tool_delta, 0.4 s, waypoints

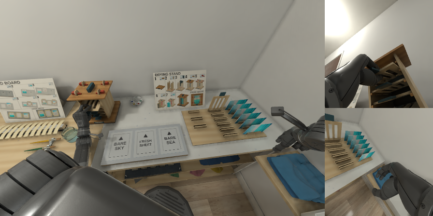R 454 403 189, 0 100 0, 84 0 55, 34, tips 15 22 125, 23 71 125, 6 71 126, -10 40 66, -21 39 60. L -467 493 490, -6 -1 100, 9 100 2, 0, tips 15 -43 123, 23 -49 125, 4 -53 125, -10 -44 55, -21 -38 55. Base. Head 23 46. Camera 667, 0 72 70, 100 0 0

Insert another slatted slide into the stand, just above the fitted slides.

R499499500500500500501t500500500i500500500m500500500r500500500l500500500 L500501499499500499500t504480491i498506498m500504498r500501500l500500500 B499500500
